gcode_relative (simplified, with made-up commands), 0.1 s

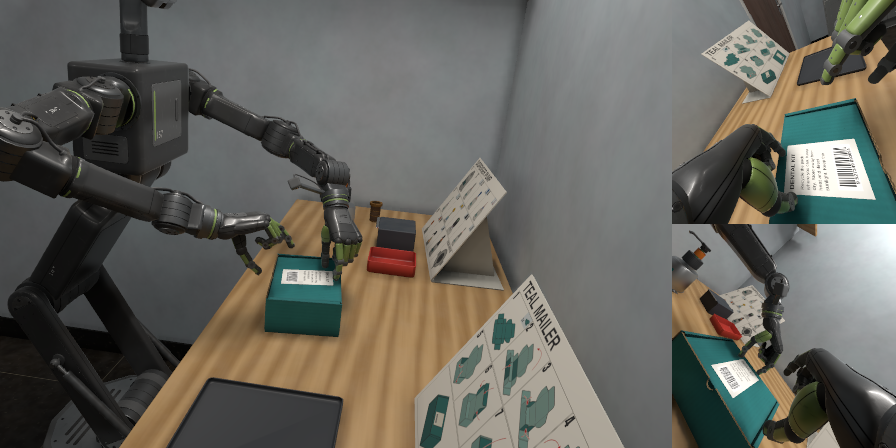R 441 -264 958, 57 19 -80, 65 50 57, 47, tips 15 4 124, 15 89 126, 6 44 74, -10 40 66, -22 39 60. L 546 -151 896, -11 -9 -99, -57 82 -1, 35, tips 7 -12 124, 15 -80 126, 7 -43 74, -10 -40 66, -22 -39 59. Base. Camera 673 -1279 1394, -10 94 -32, 99 14 8

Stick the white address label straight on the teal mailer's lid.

T1 G91 G1 X-0.3 Y0.0 Z0.2 A0.0 B0.0 C0.0 S47.2
T2 G91 G1 X-12.6 Y-1.7 Z1.3 A0.1 B0.1 C0.1 S15.7
T2 M100 (thumb) 2.0 -6.9 -1.2
T2 M100 (index) 1.2 5.9 -1.0
T2 M100 (middle) 0.0 0.0 -2.0
T2 M100 (ring) 0.0 0.0 -2.0
T2 M100 (little) 0.0 0.0 -2.0
